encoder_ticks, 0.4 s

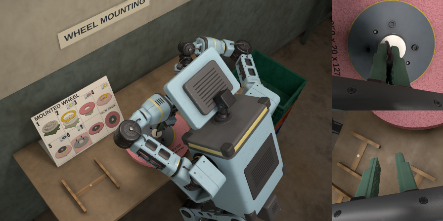R joints 122 52 -79 106 -53 93 -56, 423 -183 203, -36 41 -84, 88 46 -16, 24. L joints 141 18 -98 120 -78 98 -16, 385 84 169, 14 31 -94, 91 -42 0, 6. Torso joints 369. Base. Camera -183 931 1733, 31 -49 -81, -79 -61 6
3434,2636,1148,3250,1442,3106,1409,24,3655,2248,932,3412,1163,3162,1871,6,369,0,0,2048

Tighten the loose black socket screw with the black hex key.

3434,2637,1148,3250,1442,3106,1409,24,3659,2224,925,3395,1230,3170,2071,0,369,0,0,2048
